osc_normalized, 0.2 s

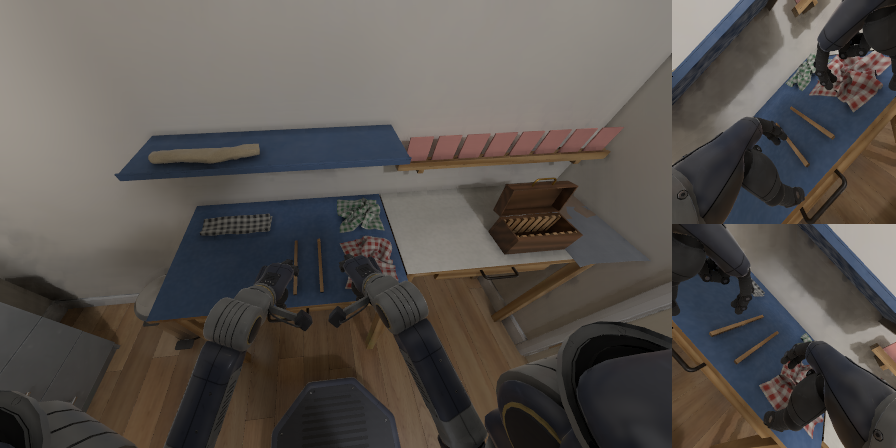R 381 -79 886, 18 2 -98, 94 28 18, 75, tips 15 2 124, 24 92 125, 6 92 125, -10 40 66, -21 39 60. L 382 91 885, 18 -2 -98, -95 27 -18, 75, tips 15 -2 124, 23 -92 126, 7 -91 125, -10 -40 66, -21 -39 60. Base. Head -6 49. Camera 110 -8 1443, 66 -7 -75, -10 -100 0

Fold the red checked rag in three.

[-0.002, -0.004, 0.001, 0.004, 0.000, 0.000, -0.58, 0.000, 0.000, 0.000, 0.000, 0.000, 0.000, 0.000, 0.000, 0.000, 0.000, 0.000, 0.000, 0.000, 0.000, 0.000, -0.002, -0.004, 0.001, 0.000, 0.000, 0.000, -0.57, 0.000, 0.000, 0.000, 0.000, 0.000, 0.000, 0.000, 0.000, 0.000, 0.000, 0.000, 0.000, 0.000, 0.000, 0.000, 0.001, -0.343, 0.003, 0.000, 0.000]
